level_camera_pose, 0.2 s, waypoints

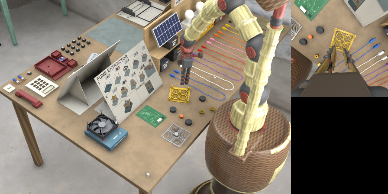R 215 1389 1547, -1 100 -1, -19 1 98, 25. Base. Camera 2323, 0 70 71, 100 0 0
R554847637499600499481501598025 B500500500

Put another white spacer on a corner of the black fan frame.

R565849645500600500474500597025
